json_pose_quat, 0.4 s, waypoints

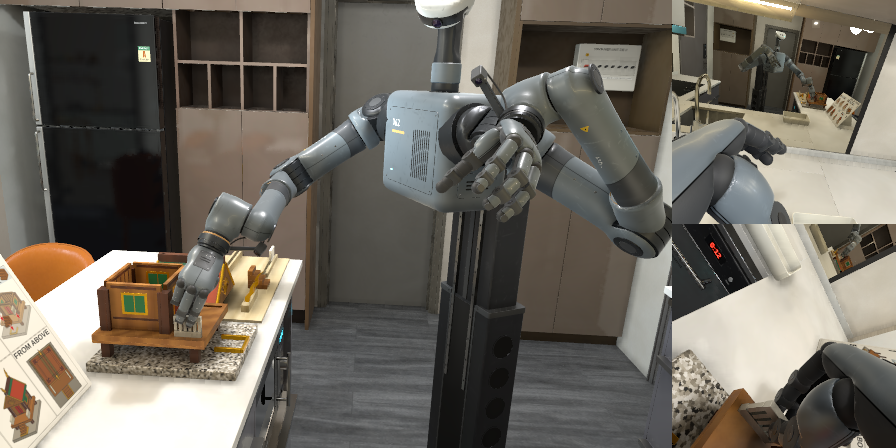R 631 60 1032, 35 -17 -92, 41 91 -2, 2, tips 16 36 123, 24 54 125, 6 54 124, -13 42 56. L 330 492 1362, 75 -3 -66, -15 -98 -13, 96, tips 17 13 122, 29 -106 123, 6 -107 125, -18 -107 121. Base. Camera 733 1045 1493, -37 -89 -27, -93 37 3
{"right": {"position": [0.631, 0.060, 1.032], "rotation": [0.192, 0.205, 0.959, -0.049], "gripper": 0.002, "thumb": [0.016, 0.036, 0.123], "index": [0.024, 0.054, 0.125], "middle": [0.006, 0.054, 0.124], "ring": [-0.013, 0.042, 0.056]}, "left": {"position": [0.330, 0.492, 1.362], "rotation": [0.027, -0.905, 0.095, -0.414], "gripper": 0.096, "thumb": [0.017, 0.013, 0.122], "index": [0.029, -0.106, 0.123], "middle": [0.006, -0.107, 0.125], "ring": [-0.018, -0.107, 0.121]}, "base": [0.000, 0.000, 0.000]}

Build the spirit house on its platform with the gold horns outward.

{"right": {"position": [0.630, 0.060, 1.018], "rotation": [0.187, 0.197, 0.961, -0.052], "gripper": 0.000, "thumb": [0.022, 0.067, 0.107], "index": [0.022, 0.035, 0.116], "middle": [0.006, 0.037, 0.115]}}
